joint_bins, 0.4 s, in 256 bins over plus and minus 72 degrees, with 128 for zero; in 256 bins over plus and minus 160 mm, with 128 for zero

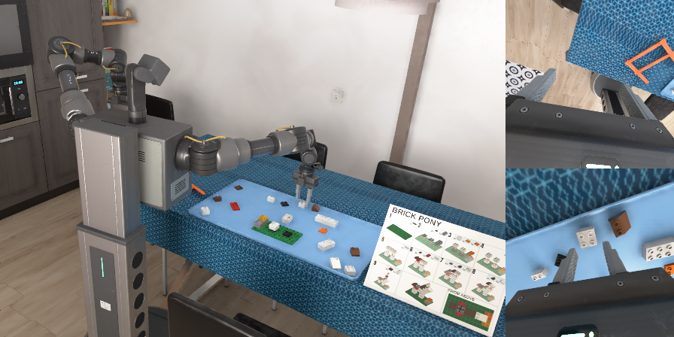R joints 95 39 -120 57 -69 18 -56, 609 -477 55, -1 1 -100, -23 -97 -1, 44. L joints -30 135 40 115 -72 34 147, 445 389 311, 0 0 -100, 0 -100 0, 110. Torso joints 671. Base. Camera -1214 -964 1025, 84 34 -41, 40 -91 7

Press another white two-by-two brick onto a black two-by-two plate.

127 124 126 120 128 132 125 103 128 128 128 128 128 128 128 255 128 128 128 128
